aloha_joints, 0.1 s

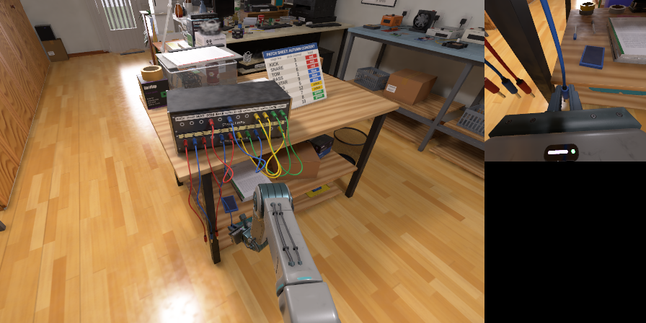R joints 5 90 2 81 145 50 4, 698 52 344, 75 39 -53, 46 -89 1, 13. Torso joints 291. Base. Head -11 39. Camera 8 134 1314, 76 -15 -63, -19 -98 0
[0.095, 1.571, 0.029, 1.417, 2.526, 0.864, 0.065, 0.11, 0.291, 0.000, 0.000, 0.000, -0.190, 0.680]

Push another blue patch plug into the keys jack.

[0.104, 1.510, -0.036, 1.509, 2.488, 0.903, -0.010, 0.00, 0.291, 0.000, 0.000, 0.000, -0.190, 0.680]
